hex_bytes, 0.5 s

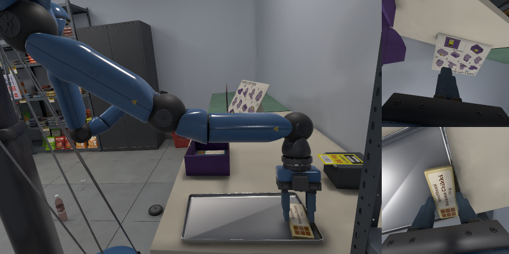R 236 395 469, -3 98 -21, 97 -2 -24, 45. L -82 207 1160, 89 37 24, -26 0 96, 0. Base. Camera 1222, -3 28 96, 100 9 0

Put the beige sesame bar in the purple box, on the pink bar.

7BD7EB6C780B81B80F913800800800800800800FFF800800800
